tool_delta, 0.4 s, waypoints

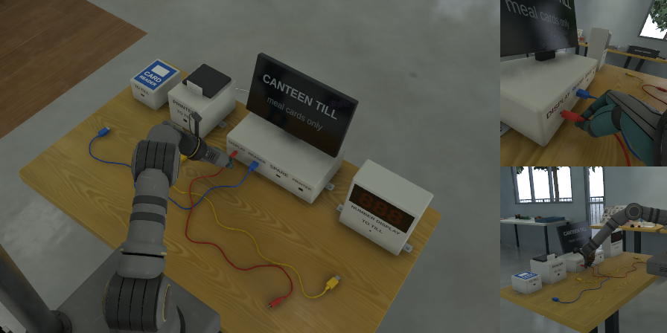R -16 1127 874, 33 82 47, 82 0 -58, 0, tips 7 44 101, 15 40 103, 5 38 54. Base. Camera 1913, 3 80 60, 100 -4 0

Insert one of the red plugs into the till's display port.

R508501504500500500500t506502500i500495498m500500499 B500500500
